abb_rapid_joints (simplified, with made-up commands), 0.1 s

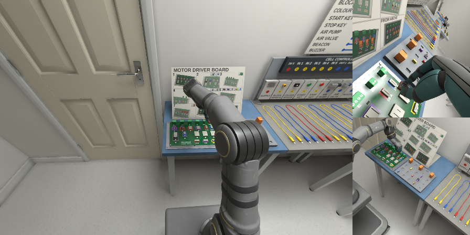R joints 1 24 11 80 -41 86 108, 510 -49 89, 0 0 -100, -3 -100 0, 1, tips 13 29 104, 14 49 105, 6 37 53. Torso joints 371. Base. Camera 23 154 550, 74 -5 -67, -6 -100 0
MoveAbsJ [1.0,23.8,11.2,80.4,-40.7,86.3,107.8], v10, fine, tool0;
g_MoveTo 1.2;
Set_thumb [12.7,29.2,104.1];
Set_index [14.1,48.8,104.9];
Set_middle [5.8,37.2,53.0];
Set_torso [370.8];
Set_base [0.0,0.0,0.0];

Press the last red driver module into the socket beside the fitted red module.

MoveAbsJ [-6.1,28.7,13.0,75.5,-40.6,91.3,114.6], v300, fine, tool0;
g_MoveTo 0.4;
Set_thumb [13.7,39.4,101.0];
Set_index [15.5,37.9,100.9];
Set_middle [5.8,37.2,52.9];
Set_base [0.1,0.1,0.0];
